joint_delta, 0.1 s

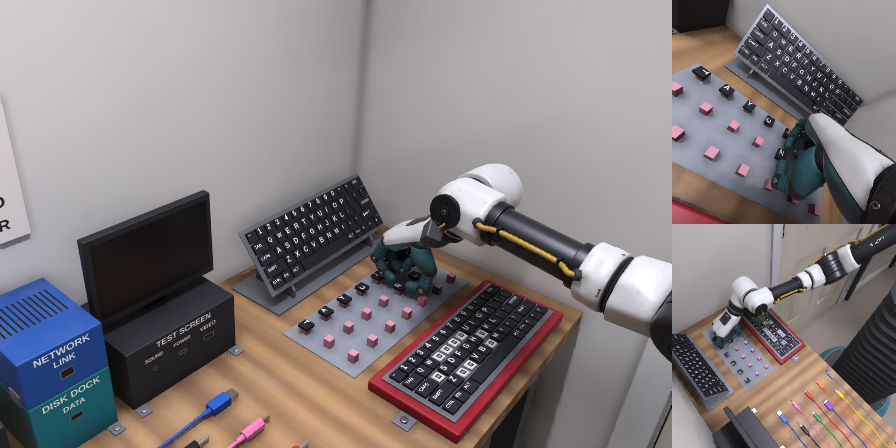R joints 23 32 69 33 -57 -7, 537 -490 811, 0 0 -100, 100 -10 0, 9, tips 17 30 106, 18 64 108, 6 43 74, -10 40 66, -21 39 59. Torso joints 377. Base. Camera 202 226 1360, 47 -73 -49, -82 -56 5

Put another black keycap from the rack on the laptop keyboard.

R500498499499501500496t500503500i500496500m500500500r500500500l500501499 B500500500
